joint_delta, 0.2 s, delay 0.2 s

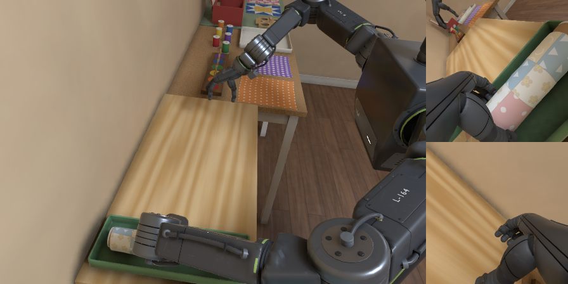R joints 112 61 -123 123 -127 57 -105, 502 -233 123, 0 0 -100, 100 0 0, 65, tips 12 0 105, 18 78 105, 3 78 105, -10 79 102, -23 80 90. L joints 82 53 -102 71 130 -64 -93, 538 285 32, 6 1 -100, 9 100 1, 58, tips 12 -4 105, 18 -74 105, 3 -75 105, -11 -75 102, -22 -74 92. Torso joints 701. Base. Camera 444 664 661, 6 -77 -63, -99 -14 7

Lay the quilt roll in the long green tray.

R501500500501501501499501t500500500i500500500m500500500r500500500l500500500 L579538482567498479575512t500506500i500494500m500495500r500494500l499494498 T499 B500500500
